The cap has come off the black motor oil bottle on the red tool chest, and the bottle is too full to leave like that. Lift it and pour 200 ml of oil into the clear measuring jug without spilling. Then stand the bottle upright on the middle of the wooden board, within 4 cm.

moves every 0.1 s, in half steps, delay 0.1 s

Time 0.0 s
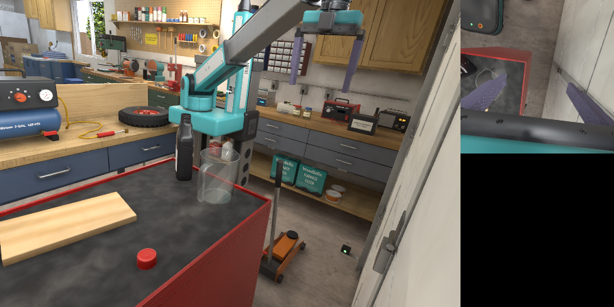C521 R554514419500600499581499441128e543455439

hold
R493502502497502500500
R483506507493504502500
R462512517487508502500
R438520529479514503500
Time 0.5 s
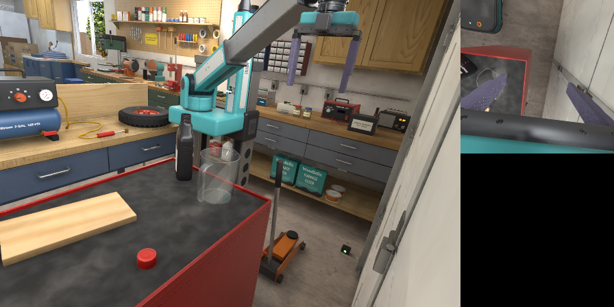C521 R550515421499600495579497439128e540456444

R418526537475518505500
R411526542475518508500
R407526544477518509500
R404526547480516511500
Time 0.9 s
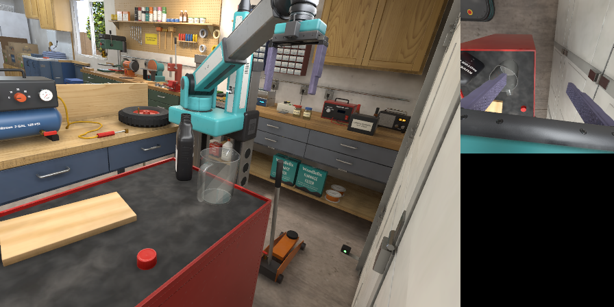C521 R535520428494598479572489431128e530462460

R400526549482516511500
R399526550484518513500
R399528550485518514500
R400528551488518516500
